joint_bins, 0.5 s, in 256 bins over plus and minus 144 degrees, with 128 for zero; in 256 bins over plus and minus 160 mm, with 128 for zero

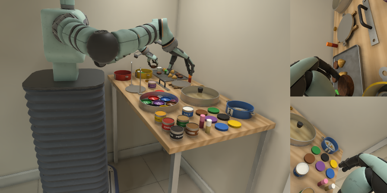R joints 44 80 -33 119 87 -85 75, 474 -314 247, 0 0 -100, 100 0 0, 81, tips 13 -10 103, 18 89 104, 3 90 105. L joints 20 22 12 98 48 -87 -16, 530 384 94, 23 38 -90, -87 50 -1, 21, tips 13 -15 104, 13 -62 105, 6 -37 56. Torso joints 325. Base. Camera 161 -1158 503, 18 91 -38, 98 -19 3

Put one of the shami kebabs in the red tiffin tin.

128 128 128 128 128 128 128 255 128 128 128 128 128 128 128 128 128 112 129 134 146 137 123 129 22 128 128 128 128 128 128 128 128 128 127 128 128 128
